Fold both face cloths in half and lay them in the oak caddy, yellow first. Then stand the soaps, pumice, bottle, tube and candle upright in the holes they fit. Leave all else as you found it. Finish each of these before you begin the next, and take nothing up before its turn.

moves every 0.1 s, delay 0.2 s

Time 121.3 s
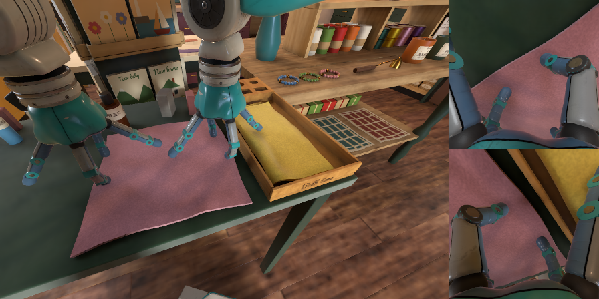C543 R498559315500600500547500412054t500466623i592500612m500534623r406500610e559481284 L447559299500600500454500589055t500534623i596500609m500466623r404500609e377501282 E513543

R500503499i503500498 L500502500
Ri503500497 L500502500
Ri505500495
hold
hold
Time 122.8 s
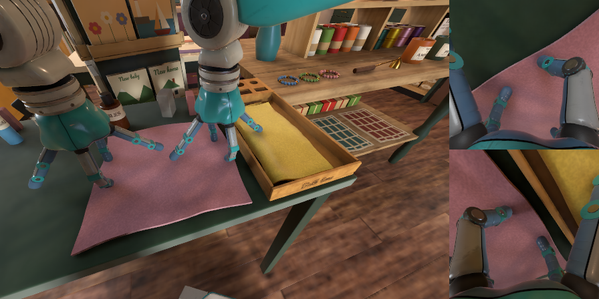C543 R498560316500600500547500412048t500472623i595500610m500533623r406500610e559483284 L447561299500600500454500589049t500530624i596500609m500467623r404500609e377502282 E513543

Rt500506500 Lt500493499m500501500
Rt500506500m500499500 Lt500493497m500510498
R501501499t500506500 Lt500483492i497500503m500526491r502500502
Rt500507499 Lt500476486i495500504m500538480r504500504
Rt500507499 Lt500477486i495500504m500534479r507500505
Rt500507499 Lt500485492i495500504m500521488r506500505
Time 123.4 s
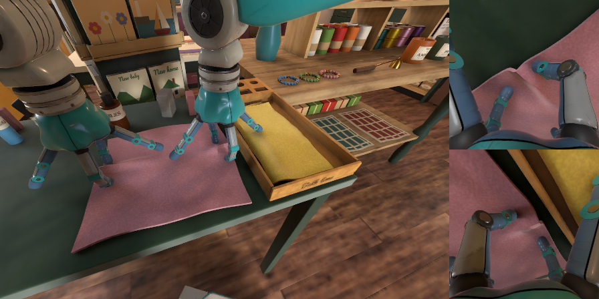C543 R498560316500600500547500412042t500479624i595500610m500534623r406500610e559483284 L447561299500600500454500589031t500519621i596500609m500474622r405500610e377502282 E513543

Rt500506500 L500499499i495500504m500516492r505500504
Rt500505500 L500500499t500488494i494500504m500517491r506500504
Rt500505500 L500501500t500485491i494500504m500519487r504500503
Rt500506499 L500502500t500483490i495500503m500521486
Rt500506499 Lt500481488i495500503m500522485r503500502
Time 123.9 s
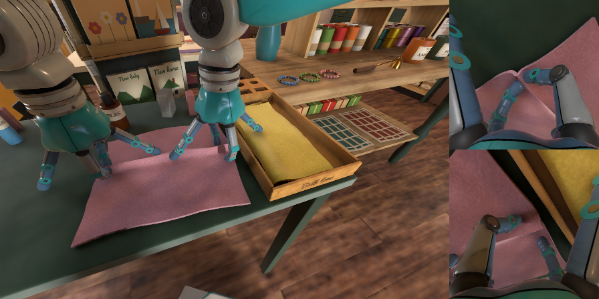C543 R498560316500600500547500412034t500487624i595500610m500534623r406500610e559483284 L447561299500600500454500589002t500507618i588500616m500492616r413500616e377502282 E513543

Rt500506499 L500501499t500481488i495500503m500523485r501500501
Rt500505500 L500502499t500480487m500524483
Rt500505500 L500502499t500480486i497500501m500525482
Rt500506500 L500501499m500526481
Rt500506499 Li498500501
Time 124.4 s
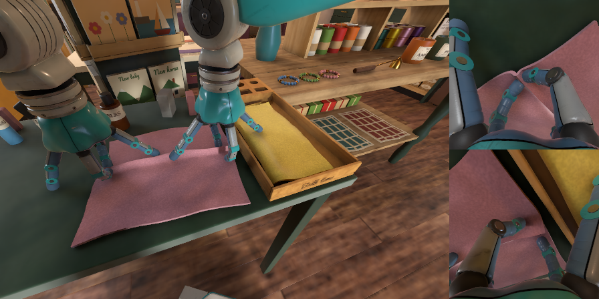C543 R498560316500600500547500412027t500494624i595500610m500534623r406500610e559483284 L447562299500600500454500589001t500505620i580500620m500491618r415500618e377502282 E513543

R501502499t500511493i500500499m500484496r499500499 Lt500480485i497500501
Rt500520485i498500502m500469487r502500501
R500501499t500524478i495500504m500460477r505500504 L500501499
Rt500519484i494500505m500468481r506500504
R500500500i493500505m500470483r504500503 Lm500527479
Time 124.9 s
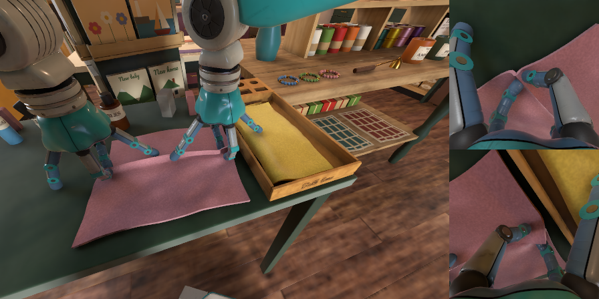C543 R498561316500600500547500412005t500506619i594500610m500524621r407500611e559483284 L447561299500600500454500589001t500505620i576500622m500490619r416500618e377502282 E513543

Rt500517485i494500504r502500502
R500501499t500518484i494500504m500470482 L500501499
Rm500469482
Rr501500500
Rr502500501
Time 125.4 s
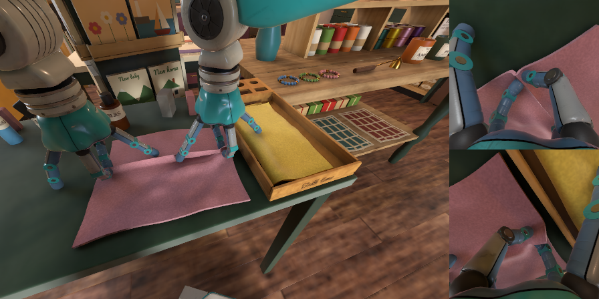C543 R498561316501600500547500412002t500507618i592500612m500523620r415500617e559483284 L447561299500600500454500589001t500505620i575500622m500490619r416500618e377502282 E513543

Rt500519484m500469481r503500502
Rr504500502
hold
R500496499t500519483r502500501 L500496499
R500486499r503500501 L500486499
R500474499i494500504 L500473499
R501462499i494500504r503500501 L499462499
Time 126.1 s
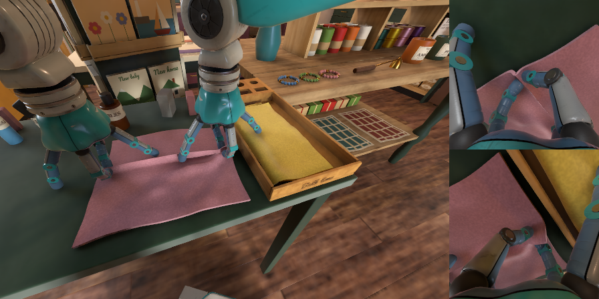C543 R498560316501600500547500412002t500507619i591500613m500523621r420500620e559483284 L447561299500600500454500589002t500505620i575500622m500490619r416500618e377502282 E513543

R501456500i494500503r503500501 L500456500
R503455500500501500500i494500503 L501455501500501500500
R509458497501505500500i494500503 L506458505501505501500
R519464494504510501500e527473501 L513464513504510502500
R526472493506514501500i497500502 L520473519506514501500e521485524
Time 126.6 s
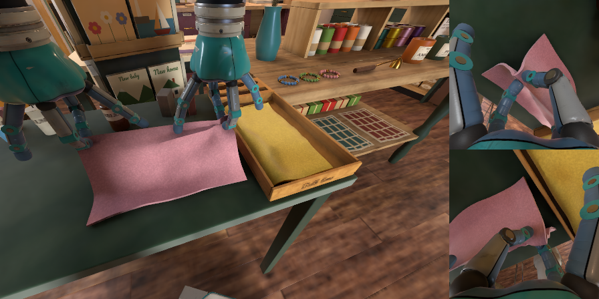C543 R498541316500600500546500411002t500507619i582500618m500523621r424500621e563472286 L447541299500600500454500589002t500505620i575500622m500490619r416500618e376493286 E513543

R528482493506516501500i497500502 L523482522507516501500e521482523
R526488492507517501500i497500502 L523488522507516501500e520489519
R526491492507517500500 L524490523507516500500t500480484e522494516
R525492492506516499500 L525491522507517499500
R524492492506516499500 L526491522508517499500
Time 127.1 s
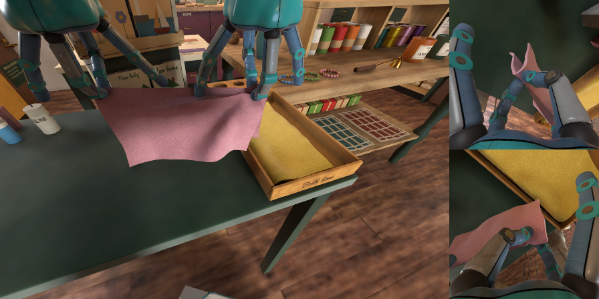C543 R511528313499599512521512403001t500507619i577500621m500522621r424500622e580460285 L457528310499599511478489597001t500505620i575500622m500490619r416500618e386485298 E513543

R522491492507517498500 L526492522508516499500
R521491492507517498500 L527492522507516498500
R521492493507516498500 L528491522507516497500
R520493493506516497500 L529492521508516497500
R519493494506516496500 L530493521507516497500
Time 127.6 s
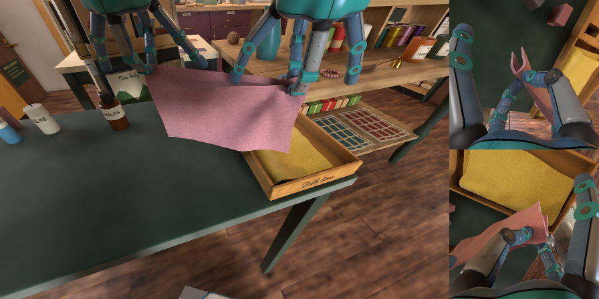C543 R524523310506597524491525403001t500507619i576500622m500522621r424500622e590454282 L472524323506597523509476597001t500505620i575500622m500490619r416500618e397483305 E513543

R518494494506516496500 L530493521507516496500
R518495495506515496500 L531494521507515496500
R518496496506515496500 L532496520507515496500
R518497497506515495500 L533497520506515495500
R517498497505515494500 L533498519506515494500
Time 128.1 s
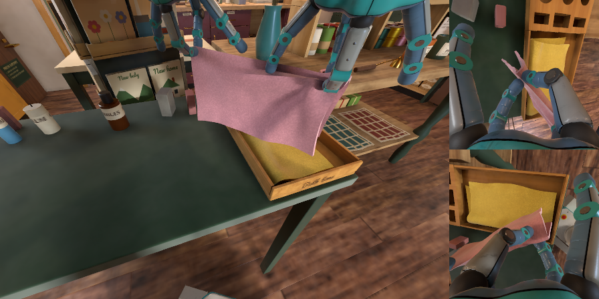C543 R535520307520593532466537414001t500507619i575500622m500522621r425500622e594451280 L489521336520593532535463586001t500505620i575500622m500490619r416500618e408482309 E513543

R516499497505515494500 L534498519506515494500
R516500498505515494500 L535499519506514494500
R516500500505515494500 L535500518506514493500
R516501501505514494500 L535501518505514493500
R515501501504514493500 L535501517504514493500
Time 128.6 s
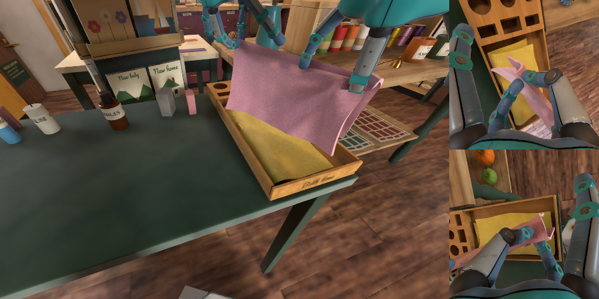C543 R545520307539586533448550431001t500507619i575500622m500522620r425500622e592450280 L508520346538587533553451569001t500505620i575500622m500490619r416500618e419484312 E513543

R515501501503514493500e490499503 L536501516504514492500
R512503501503514494500e489492502 L534502515504513492500
R510506501503514494500e487495503 L532505514503513493500
R503512499501511496500 L521511509502511496500
R493519497499507500500 L504518503501507500500
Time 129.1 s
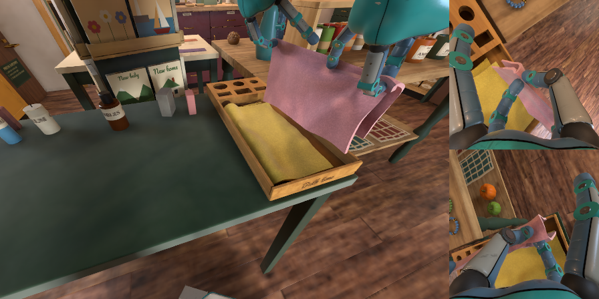C543 R553521308557578527438562451001t500507619i575500622m500521620r425500622e588449281 L528522356556578527562439549001t500505620i575500622m500491619r416500618e432487312 E513543

R484522494499503503500 L489523497500503502500
R479520492499501503500 L480521494499501501500
R477519491 L476519493499500501500
R476518491 L475517492
R476517490 L474517492500499500500
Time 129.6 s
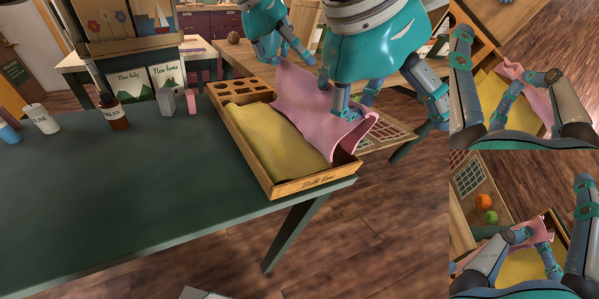C543 R549531306560577520433562459001t500507619i575500622m500521620r425500622e581455284 L530531356560578521567438540001t500505620i575500622m500491619r416500618e434491311 E513543

R475516490 L474517492
R475517490 L474517492
R476517491 L474517492
R477515491 L475516493
R480513492 L479513494
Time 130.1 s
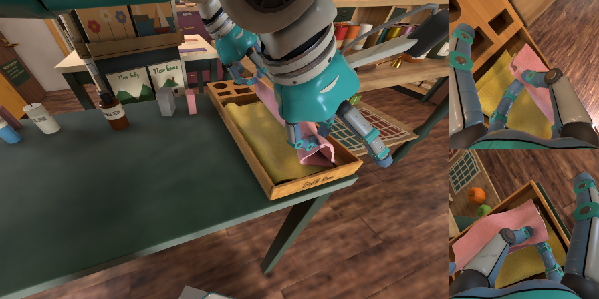C543 R537540302560577520433562459001t500507619i575500622m500521620r425500622e569464286 L517541352559578521567438541001t500505620i575500622m500491619r416500618e421498308 E513543

R486509494 L485508495
L492503498
hold
hold
L499498500
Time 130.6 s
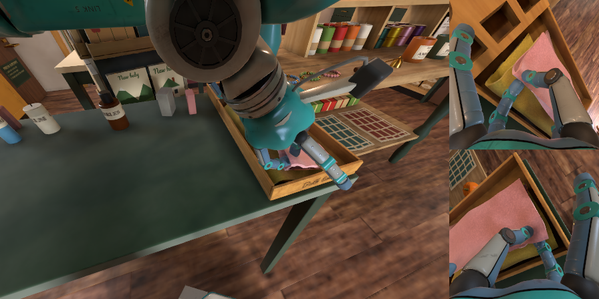C543 R528547299560577520433562459001t500507619i575500622m500521620r424500621e560470286 L508548349559578520567438541001t500505620i575500622m500491619r416500618e413501305 E513543

R499499498
R499499498500500501500t500515486i502500499m500472483r498500499 Lt500483487i502500499m500523483r498500498
Rt500497497i510500495m500485493r490500495 Lt500498496i509500495m500508495r496500497
Rt500472505i512500493m500501501r487500493 Lt500517502i515500491m500488503r490500492
Rt500467504i517500488m500508503r484500490 Lt500523503i515500491m500481505
Rt500469502m500512503r487500491 Lt500523503i511500493m500478505r491500493
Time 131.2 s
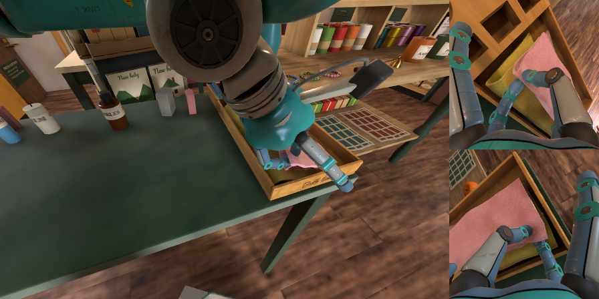C543 R528547299559578520433562459003t500503619i581500620m500520620r419500619e561470286 L508548349559578520567438541003t500507620i580500619m500491618r416500618e412501305 E513543

Rt500485500i509500493m500508502r491500493 Lt500511501i507500495m500487503
Rt500495500 Lt500503500i505500496
Lt500499500m500499500
R499494499t500501500 L499494498
R497486498501500500500e497487500 L497486498501500500500
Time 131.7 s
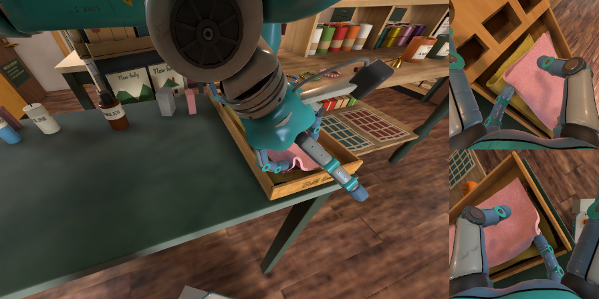C543 R528547299559578520433562459045t500470623i596500609m500528623r405500609e561470286 L508547349559578521567438541045t500530623i595500610m500471623r410500613e412501305 E513543

R496477497502499501500e495472500 L494477497502500501500
R496470495501499503500e500469500 L491470495501500503500
R504468494500500506500e518473500 L490470492500500507500e496489504
R515471493498501511500 L490472490499501512500e500475509
R524477493497502515500 L490480488497503515500e505469512
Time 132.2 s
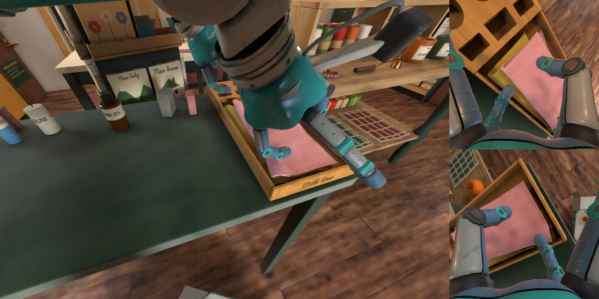C543 R527537298556580522431560459044t500471623i596500609m500528623r405500610e560462286 L505538348557579522569440540044t500529623i596500609m500471623r409500613e410497306 E513543

R529483493496503516500 L489483489496504516500
R529488493495503516500 L489490488495504516500
R529489493495502515500e559503482 L490491489495503516500
R530489494495502515500 L491492488495503516500
R530489494495503515500 L491492489495504516500
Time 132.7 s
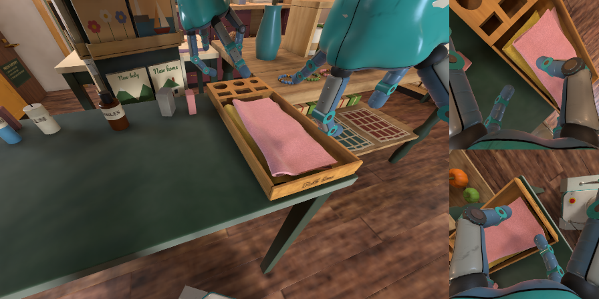C543 R540527294532594514416535459044t500471623i596500609m500528623r405500610e588453282 L498529342533593513585464539044t500529623i596500609m500471623r409500613e412484310 E513543

R528489494495503515500 L491493489495504515500
R527489494495502514500 L491493490495504514500
R523491494495502512500 L493494491496503512500
R517493495496502509500 L495495493497502509500
R509496497498501505500 L497497496498501506500
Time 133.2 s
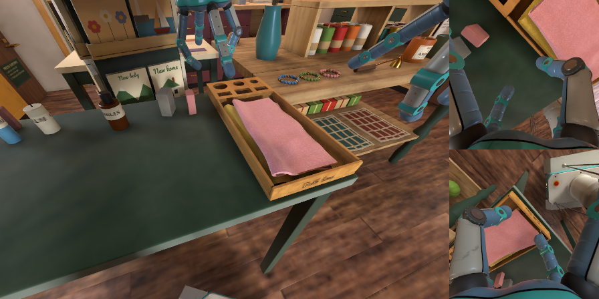C543 R555522291506600503408507461044t500471623i596500609m500528623r405500610e617454267 L493526336507600503593493535044t500529623i596500609m500471623r409500613e420476313 E513543

R503497499 L498498499
L499499499
hold
hold
Lt500502501i499500501m500498501
Lt500513503i493500505m500487503r503500501
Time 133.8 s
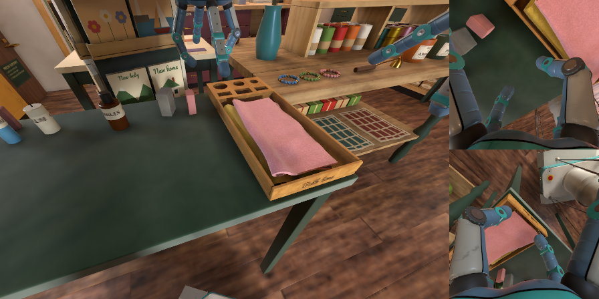C543 R558521291499600500408499462044t500471623i596500609m500528623r405500610e624454261 L492526335500600500594500534044t500529623i596500609m500471623r409500613e423474314 E513543

Lt500527503i485500510m500472503r510500506
Lt500534500i480500512m500462500r515500508
Lt500529497i483500509m500468497r513500506
Lt500518497i489500506m500480496r507500502
Lt500510498
hold
